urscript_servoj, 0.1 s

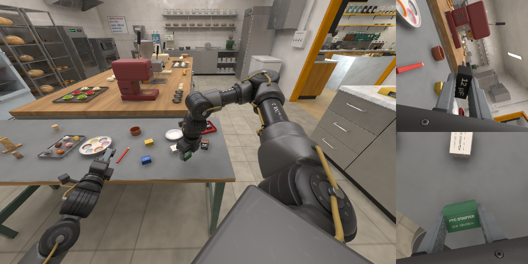R joints 112 58 -116 125 -69 -8 -27, 478 -359 915, 27 4 -96, 4 -100 -3, 44. L joints 46 10 -63 91 10 -28 -80, 669 -96 979, 78 -63 0, -32 -39 86, 19. Torso joints 680. Camera 110 -64 1392, 56 -58 -59, -72 -69 0
servoj([1.9592, 1.0100, -2.0233, 2.1879, -1.2070, -0.1389, -0.4718]) # right
rq_move(152) # right
servoj([0.8082, 0.1695, -1.0927, 1.5965, 0.1680, -0.4860, -1.3956]) # left
rq_move(212) # left
set_torso([0.680])

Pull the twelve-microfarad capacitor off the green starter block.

servoj([1.8736, 1.0108, -2.0436, 2.1768, -1.1705, -0.2173, -0.5400]) # right
rq_move(175) # right
servoj([0.8075, 0.1701, -1.0927, 1.5976, 0.1693, -0.4858, -1.3963]) # left
rq_move(255) # left
